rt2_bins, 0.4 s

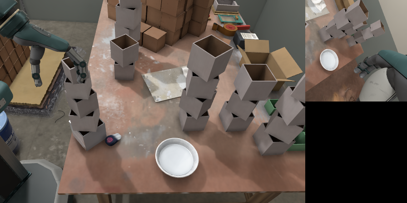R 474 143 1310, 19 -25 -95, 73 68 -3, 81, tips 15 -1 125, 21 95 126, 4 95 125. Base. Camera 831 -154 1709, -23 63 -74, 91 42 8

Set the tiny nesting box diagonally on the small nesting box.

0 129 126 128 128 127 126 41 128 128 128 128 128 128 128 128 128 128 128 128
